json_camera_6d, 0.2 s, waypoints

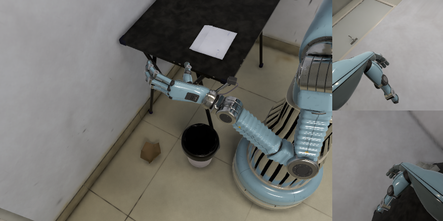R 325 -568 1192, -86 50 -9, -51 -83 24, 108, tips 16 23 126, 25 155 127, 7 155 127, -11 156 122, -28 156 103. L 9 -147 906, -24 -80 55, 94 -6 33, 108, tips 16 -23 126, 25 -155 127, 7 -155 127, -11 -156 122, -28 -156 103. Camera 1728, -9 -53 -84
{"right": {"position": [0.325, -0.568, 1.192], "rotation": [-0.049, -0.249, -0.967, -0.506, -0.829, 0.239], "gripper": 0.108, "thumb": [0.016, 0.023, 0.126], "index": [0.025, 0.155, 0.127], "middle": [0.007, 0.155, 0.127], "ring": [-0.011, 0.156, 0.122], "little": [-0.028, 0.156, 0.103]}, "left": {"position": [0.009, -0.147, 0.906], "rotation": [0.229, -0.601, -0.766, 0.943, -0.060, 0.328], "gripper": 0.108, "thumb": [0.016, -0.023, 0.126], "index": [0.025, -0.155, 0.127], "middle": [0.007, -0.155, 0.127], "ring": [-0.011, -0.156, 0.122], "little": [-0.028, -0.156, 0.103]}}

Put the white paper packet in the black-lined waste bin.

{"right": {"position": [0.304, -0.579, 1.201], "rotation": [-0.049, -0.249, -0.967, -0.506, -0.829, 0.239], "gripper": 0.108, "thumb": [0.016, 0.023, 0.126], "index": [0.025, 0.155, 0.127], "middle": [0.007, 0.155, 0.127], "ring": [-0.011, 0.156, 0.122], "little": [-0.028, 0.156, 0.103]}, "left": {"position": [-0.003, -0.143, 0.944], "rotation": [0.229, -0.600, -0.767, 0.943, -0.060, 0.328], "gripper": 0.108, "thumb": [0.016, -0.023, 0.126], "index": [0.025, -0.155, 0.127], "middle": [0.007, -0.155, 0.127], "ring": [-0.011, -0.156, 0.122], "little": [-0.028, -0.156, 0.103]}}
